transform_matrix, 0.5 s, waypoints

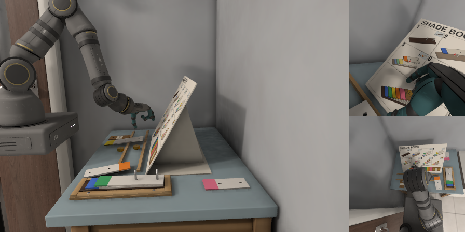R 440 150 876, 10 50 -86, 89 33 30, 44, tips 13 1 105, 13 77 105, 5 36 63. Base. Camera 531 -842 1101, 3 98 -20, 100 -3 -3
matrix: -0.436 0.894 0.102 0.440 0.802 0.334 0.495 0.150 0.408 0.298 -0.863 0.876; gripper: 0.044; thumb: 0.013 0.001 0.105; index: 0.013 0.077 0.105; middle: 0.005 0.036 0.063
base: 0.000 0.000 0.000

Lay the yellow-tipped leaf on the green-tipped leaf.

matrix: 0.084 0.944 0.319 0.440 0.812 -0.250 0.527 0.197 0.577 0.215 -0.788 0.878; gripper: 0.043; index: 0.013 0.078 0.105; middle: 0.005 0.037 0.063
